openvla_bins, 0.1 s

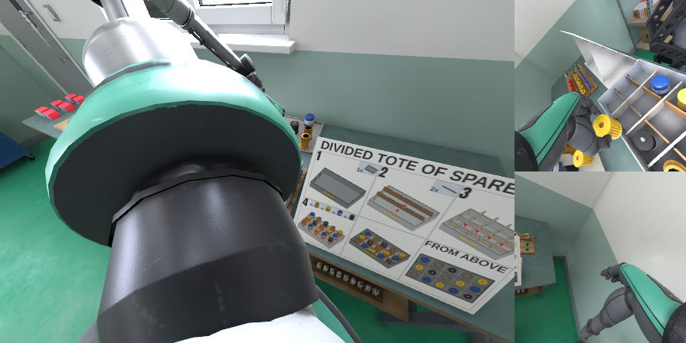R 461 166 -183, 9 64 76, 94 -31 15, 96, tips 15 -12 123, 21 106 124, 4 106 125, -13 107 122, -28 104 102. L 45 -123 602, 8 63 77, -80 -42 43, 22, tips 15 -20 124, 15 -70 125, 7 -45 63, -10 -42 56, -22 -42 51. Base. Head 71 48. Camera 532, -8 -64 -76

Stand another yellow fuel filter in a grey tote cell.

128 128 128 128 128 128 255 128 128 128 128 128 128 128 128 128 128 128 128 128 128 128 124 138 119 129 137 140 18 128 128 128 128 128 128 128 128 128 128 128 128 128 128 128 128 128 128 128 128
